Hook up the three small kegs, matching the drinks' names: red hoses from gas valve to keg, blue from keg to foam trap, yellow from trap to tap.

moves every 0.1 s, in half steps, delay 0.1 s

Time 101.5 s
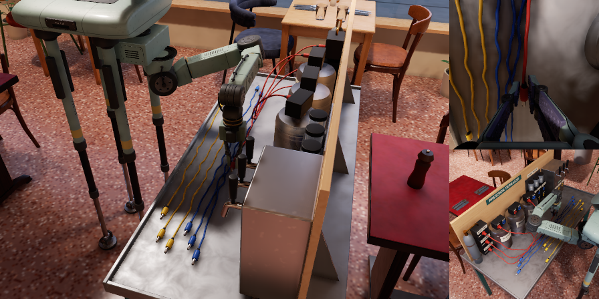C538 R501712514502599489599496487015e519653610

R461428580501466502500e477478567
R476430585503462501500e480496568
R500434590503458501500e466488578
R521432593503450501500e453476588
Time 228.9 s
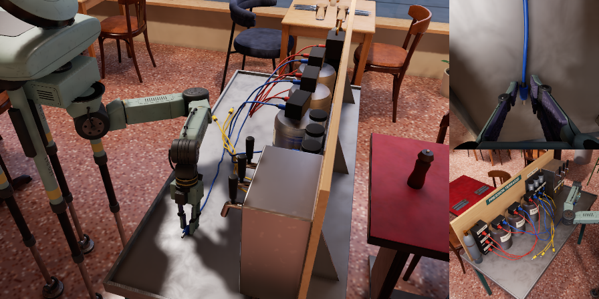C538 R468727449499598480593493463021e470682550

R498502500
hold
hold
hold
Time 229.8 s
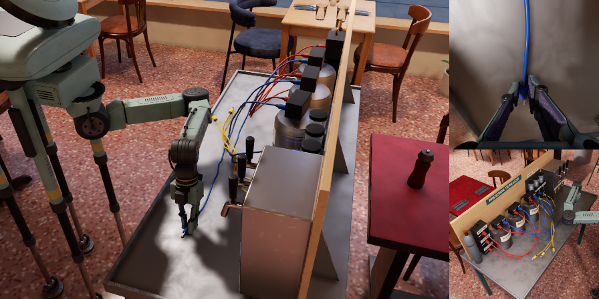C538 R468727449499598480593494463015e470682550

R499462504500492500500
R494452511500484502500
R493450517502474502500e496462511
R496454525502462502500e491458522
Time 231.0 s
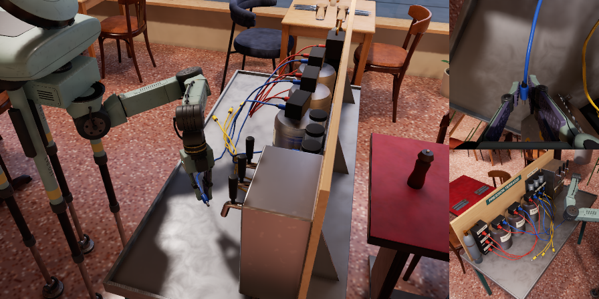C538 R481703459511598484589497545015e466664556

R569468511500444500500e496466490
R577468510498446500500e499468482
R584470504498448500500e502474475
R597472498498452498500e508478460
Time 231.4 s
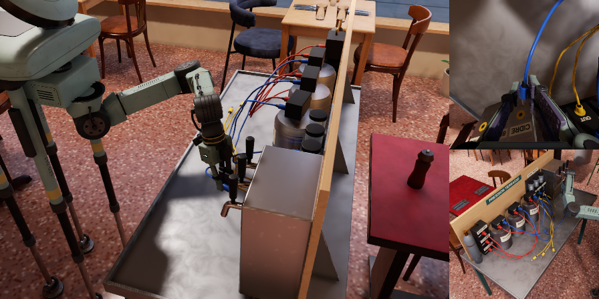C538 R496696462515598489563499577015e466658554

R602474493500458498500e510482450
R596480490500466498500e511486443
R587484490500474498500e509490446
R563492490498486498500e507496458
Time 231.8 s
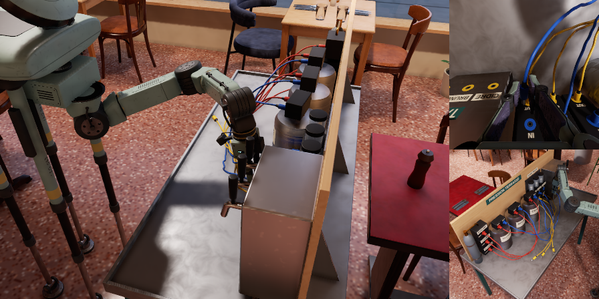C538 R520690461517598495532500595015e469653539

R543498489
R525498492499500496500
R512500496
R504500497500500500500
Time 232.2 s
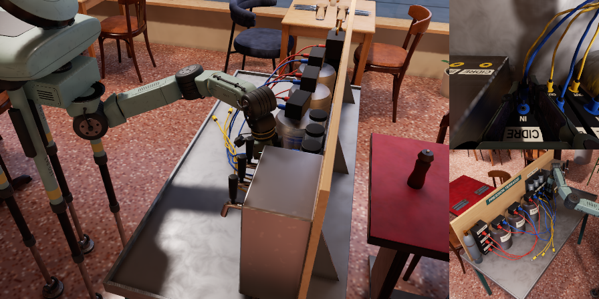C538 R528689459518598494528500596015e469653535

hold
hold
hold
hold
hold
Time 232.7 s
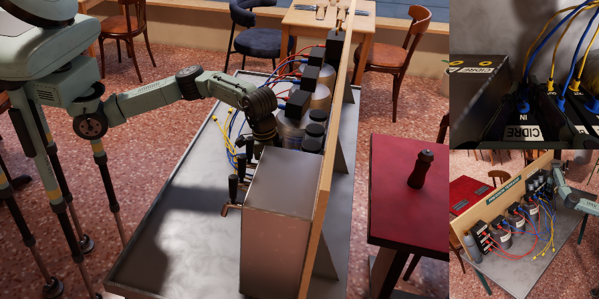C538 R529689459518598494528500596015e469653535

hold
R502500500
R506502499500498502500
R510502496503498504500
R513502494
R517500493
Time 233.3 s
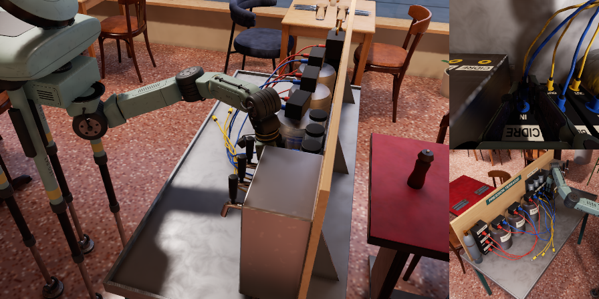C538 R530690459516599496528500596015e470654533

R519500495
R516500497
R512500498
R506498499
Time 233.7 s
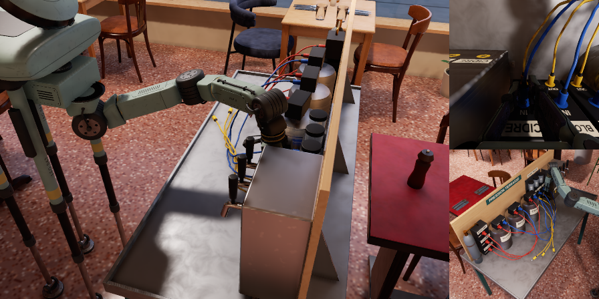C538 R534690457516599496528500596015e470654529

hold
hold
R508498499
R514498498
R520500497
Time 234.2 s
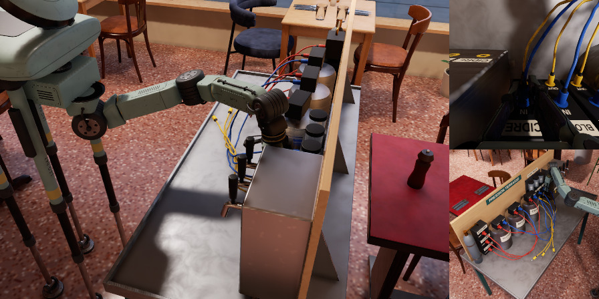C538 R534690457516599496528500596015e470654527

R524500496497498496500
R524500496497498494500
R526500496
R520500497
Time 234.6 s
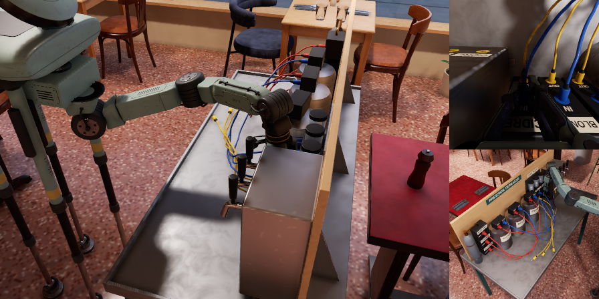C538 R537690457515599495528500596015e470655524

hold
R512500498499500494500
R506500501500500498500
R500498502500500500500
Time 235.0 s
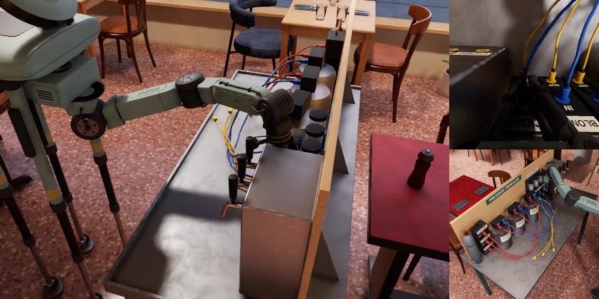C538 R537690456515599496528500596015e470655524

R496498501502500502500
R494498501
hold
hold
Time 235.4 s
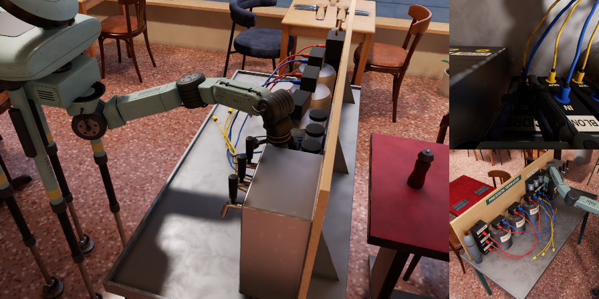C538 R537690456515599496528500596015e471655524

R500498500500500500500
hold
R498498500
hold
R500500500
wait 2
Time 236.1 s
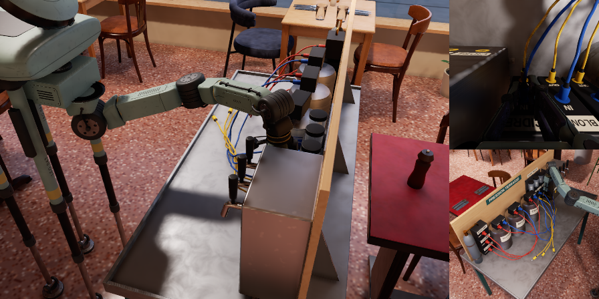C538 R537690456515599496528500596015e471655524

hold
R500500500500500500510
hold
hold
hold
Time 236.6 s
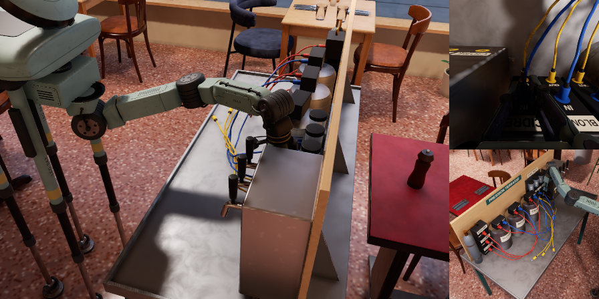C538 R537690456515599496528500596023e471655524

R498498500
R494496501
R490490504500500502500
R483480509500498502500
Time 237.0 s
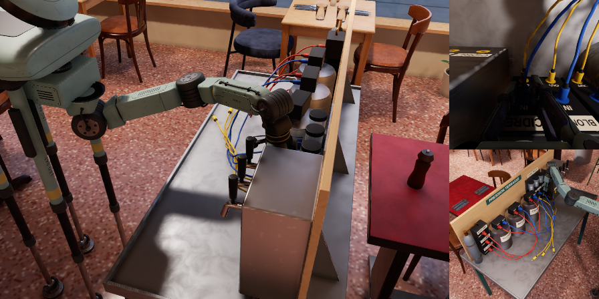C538 R536689457514599496528500596025e470654525

R474470516500496500500
R461464535500490500500
R446460556500482500500e484474572
R433464574500472500500e476472589
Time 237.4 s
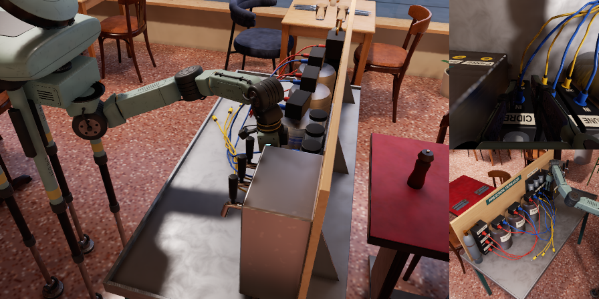C538 R529682462515599497522500598025e469652531

R423466588502466500500e468476601
R419470597502464500500e462478600
R417472601502462502500e454480599
R422478602500460502500e447482594
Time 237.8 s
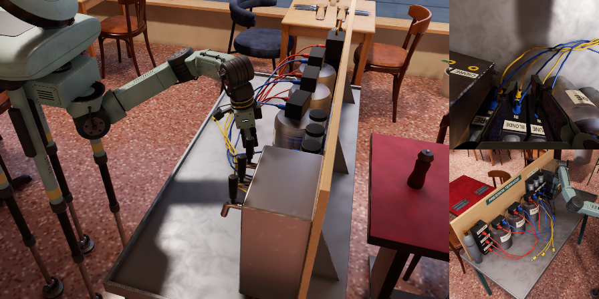C538 R512675482517599502497499600025e462646552

R426484606502458502500e442486591
R439500609502454502500e439494585
R456516611502450502500e440502579
R469532619502446502500e438510577
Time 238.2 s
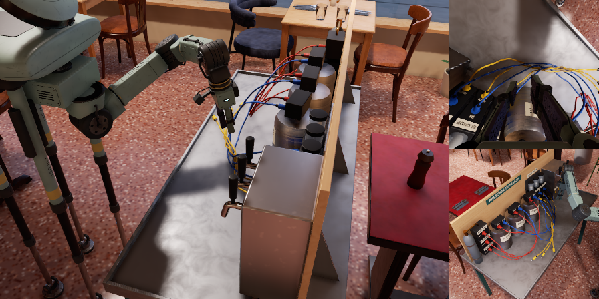C538 R496674508516598509460498592025e446644577

R478544623502442502500e435516574
R484552624502440502500e436520567
R486552622502440502500e437520559
R486552622504440501500e427504551
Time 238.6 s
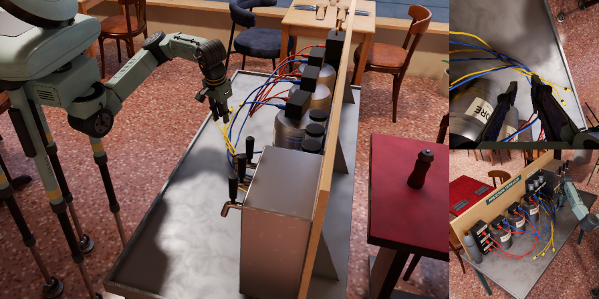C538 R492684535510598516424497565025e432648593

R484552624504438501500e421486539
R485548620502440502500e429492534
R486550622502440502500e440510532
R486552622502442502500e448520529
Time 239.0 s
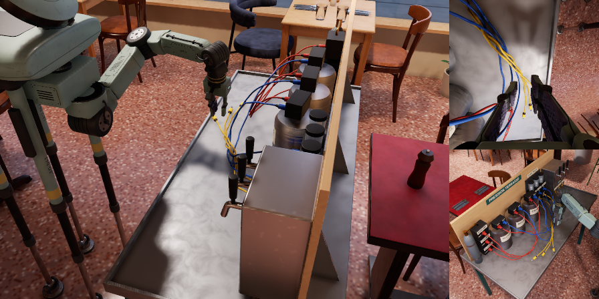C538 R489694558501598520405495530025e419647599

R484550622504442501500e454524526
R485548618504442501500e461522521
R486546612502444502500e468522517
R489538591502454502500e478516512
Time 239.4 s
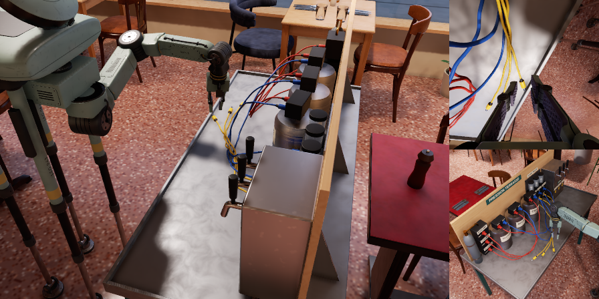C538 R486705585491598520401493486025e409652605

R491530570502466502500e485514509
R496516539502482500500e494506503
R499508520502490500500
R499502508
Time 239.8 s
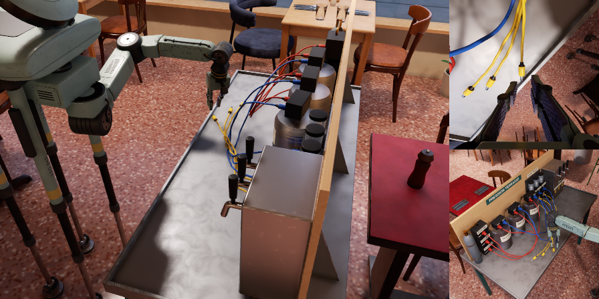C538 R484711598486597518407493464025e405655607

hold
hold
hold
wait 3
R504506489500500500487
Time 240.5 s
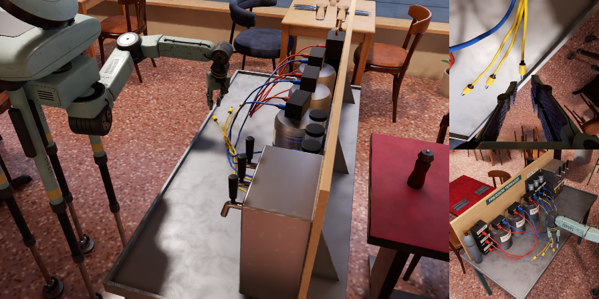C538 R484711599486597518407493463025e405655607

R507512479
R513520465
R517528455498502500500
R518532452
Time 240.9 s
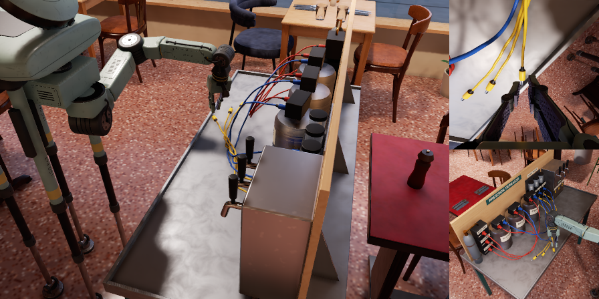C538 R486714594486597518407493463012e408656607

R515530459
R508528476
R503528491
R500528498e500508502
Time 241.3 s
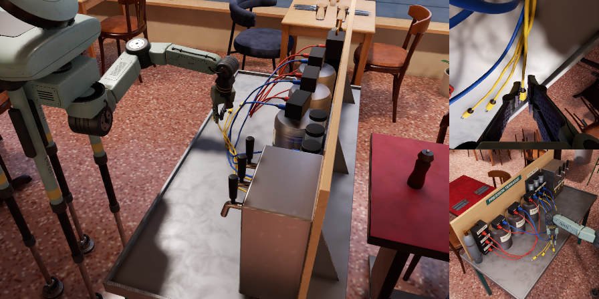C538 R489721586485597517407492464012e413661606

R500526500500502500500
R500520500
R500514500
hold
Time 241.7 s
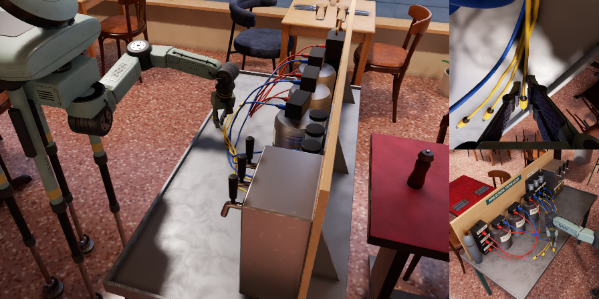C538 R489726585485597518407492465012e414662606

hold
R500498500500500500494
hold
R500500500
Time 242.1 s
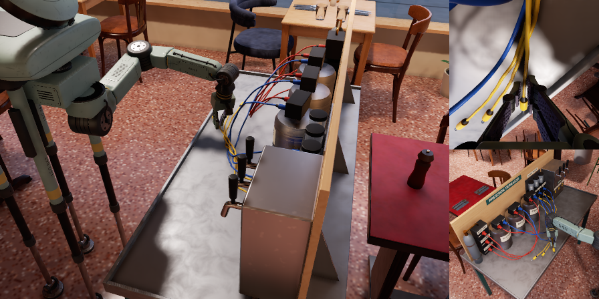C538 R489727585485597518407492465010e414662606

hold
hold
R507498503
R513496506
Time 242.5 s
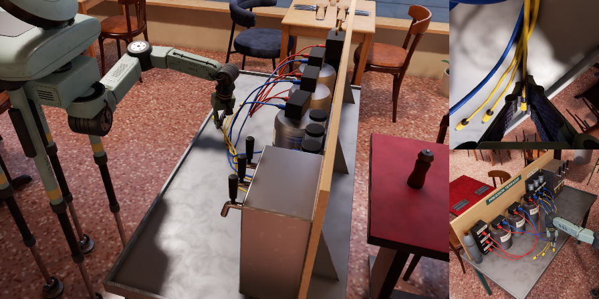C538 R489727586485597518407492465006e414662606

R515498506
R515502506500500498519
hold
R504500501
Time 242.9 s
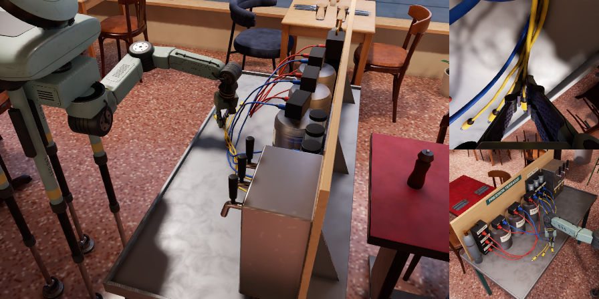C538 R492726587486597517407493465011e416663606

hold
hold
hold
R498504500
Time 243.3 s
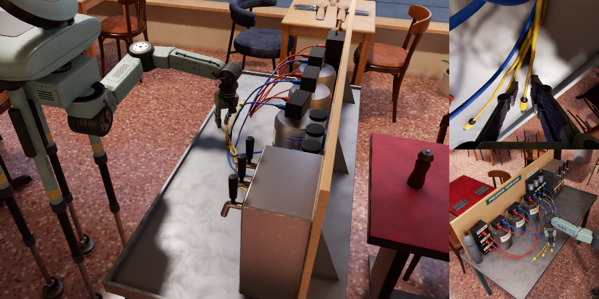C538 R493726587486598517407493465024e416663606

R495504507
R493504517
R490504528
R487504535
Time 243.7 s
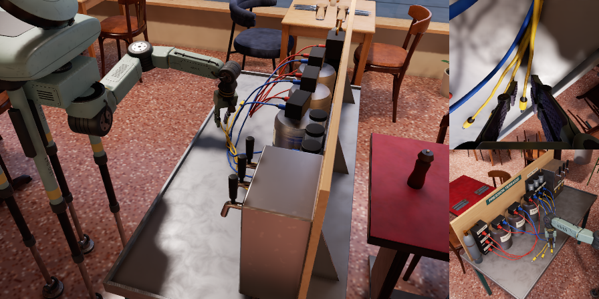C538 R491726590487598517406493465025e414663607

R487504531
R490504524e490492502
R494504513e496496501
Re500498500
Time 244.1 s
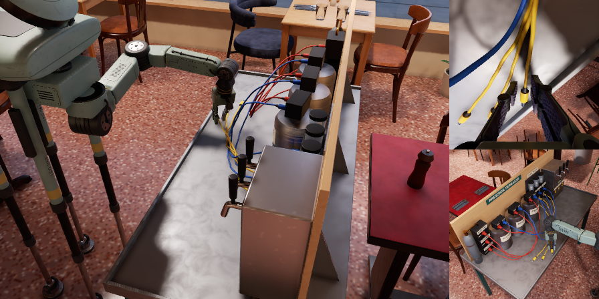C538 R490727595486598517407493465025e411663607

hold
hold
hold
R499500504500504502500
R497500509500510502500
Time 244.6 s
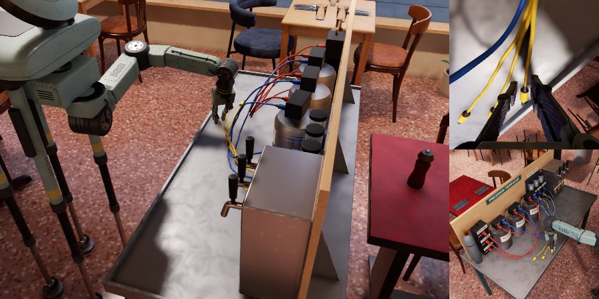C538 R489727595486597517407493465025e411662607

R497504509500510500500
R499504506500508500500
hold
R500502500
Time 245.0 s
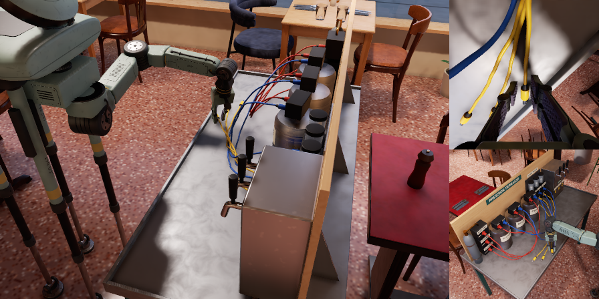C538 R489727597487597518404492472025e410663608

hold
R500502500500500500475
hold
hold
hold
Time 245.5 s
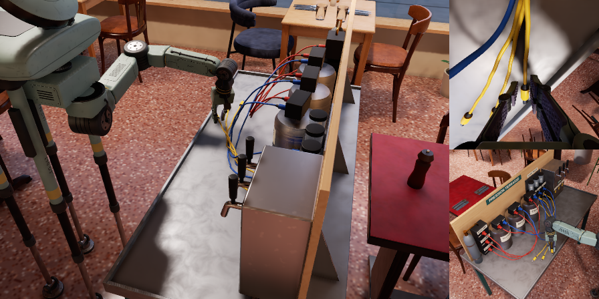C538 R489727597486597518404492472020e410663608

hold
hold
hold
hold
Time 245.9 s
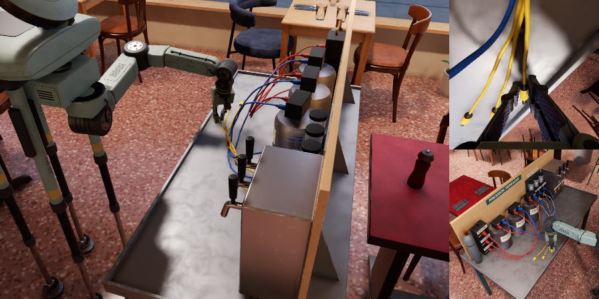C538 R489727597486597518404492472016e410663608

hold
hold
R500496500
R500490500
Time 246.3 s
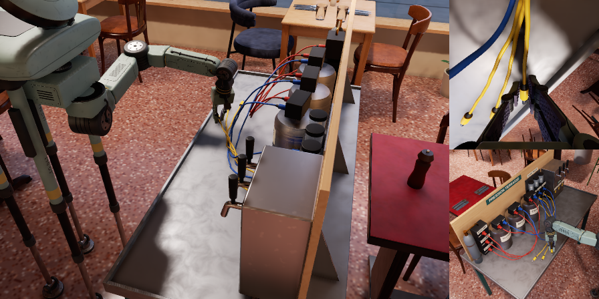C538 R489727597486597518404492472015e410663608

R497474496502502500500
R494458487500506500500
R485446468500516500500
R473442448500526500500e477466498
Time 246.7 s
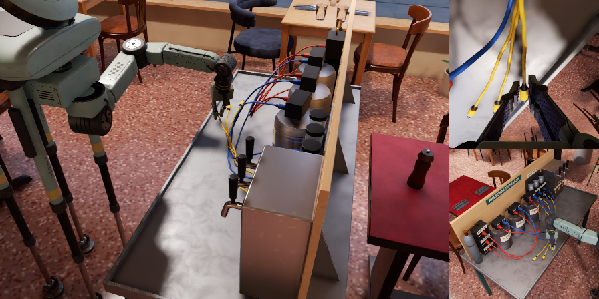C538 R488720595488597519403493475015e409660608

R463442423500536498500e475462496
R458448406498544498500e479470495
R462458393500550498500e491478495
R473468385497552496500e509486492
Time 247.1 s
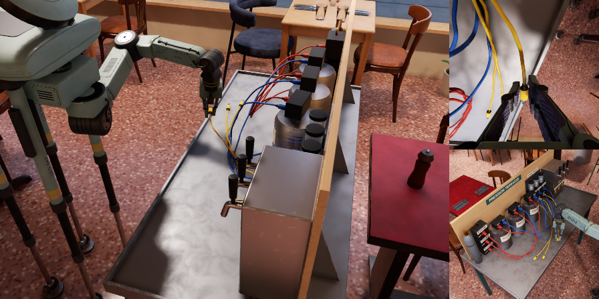C538 R480708577496597522400495504015e404653607

R488478378497552494500e527492491
R499486372494554491500e541500489
R505490369492554489500e552504485
R506490367490554489500e561506480
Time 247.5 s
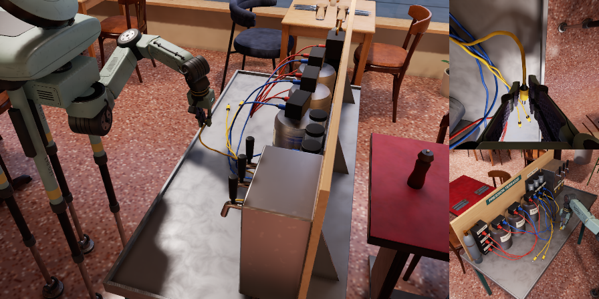C538 R478703547513597518412503547015e412651604

R508490365490554489500e569508474
R508492367488554492500e572510470
R508492367488554492500e575512465
R509490369487554492500e576514459
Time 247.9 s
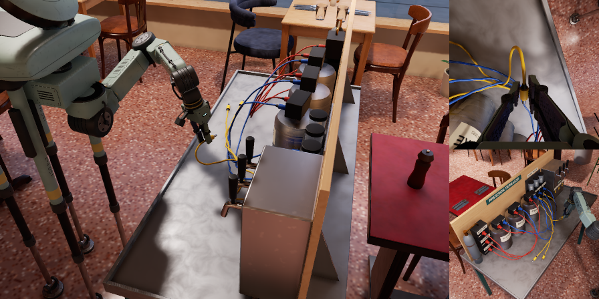C538 R479701521523597506435511575015e423651599

R508490367487554494500e578516455
R509492371485554494500e575520449
R513496368483554495500e576528443
R521502371483550497500e575534439
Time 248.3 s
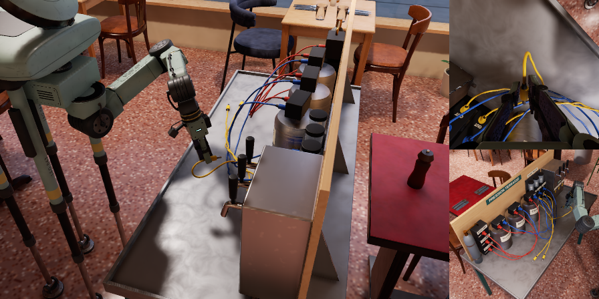C538 R481699492526596486471521593015e440654588

R530510377481546497500e567542440
R541516378480544499500e564552437
R548520387480540499500e558558436
R551522392480538501500e552560435
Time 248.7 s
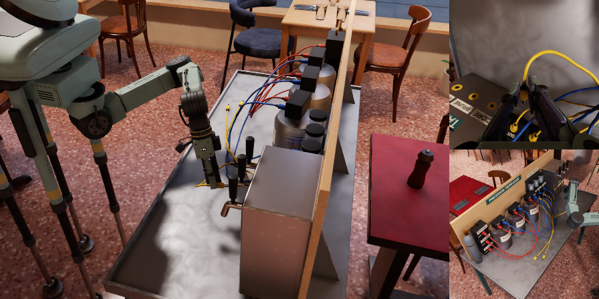C538 R488701465518592466505534594015e456662574

R554520410482530501500e540546439
R555516426486522500500
R547510452492514501500
R537504476496506501500
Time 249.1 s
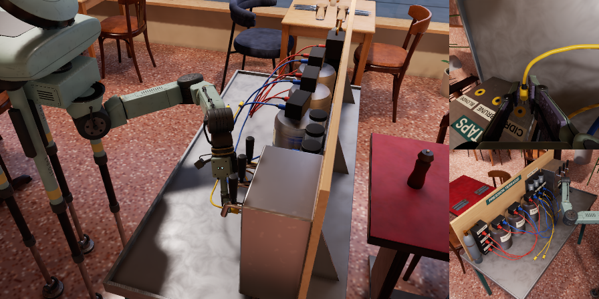C538 R500705445508588453524544586015e467674557

R525502490
R513502496
hold
hold
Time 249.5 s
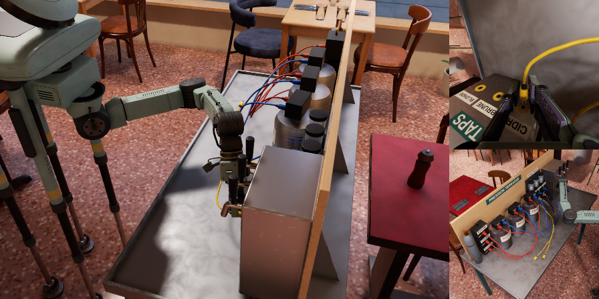C538 R503706444507587452525545586015e468675555

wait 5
R504498499498502498500
R510498496497502496500
R515500495
R519500493500500498500
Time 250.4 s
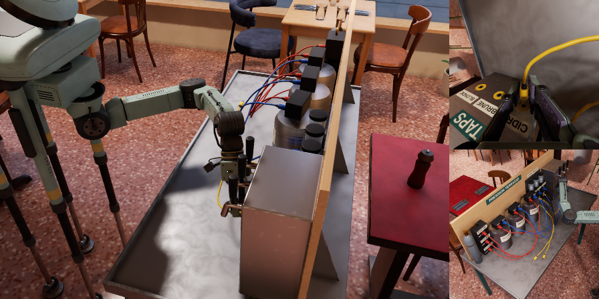C538 R504706443508587451526546585015e468675555

R517500495
R512500498
R508500499500498498500
hold
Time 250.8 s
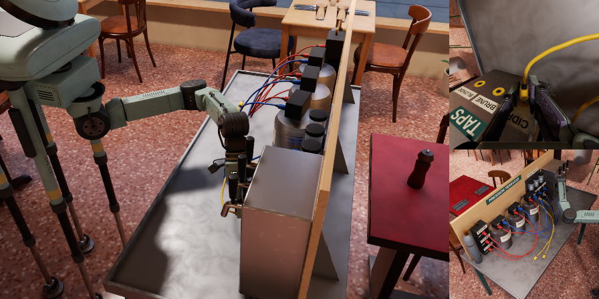C538 R507706442508587451527545585015e469675553

hold
R510500498498498498500
R516500497497498496500
R520500497497496496500e501494496
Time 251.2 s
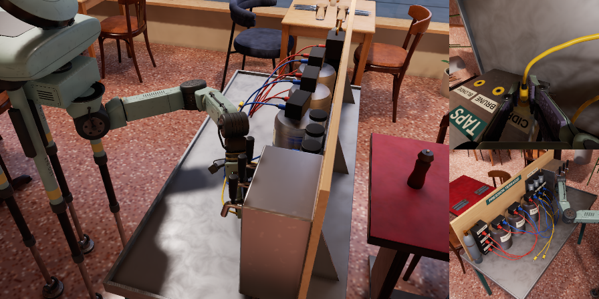C538 R508706442509587451527546585015e469675553

R524500496499496494500e501492496
R528500497499496494500e501496496
R528500497497496494500e500500500
R524500498
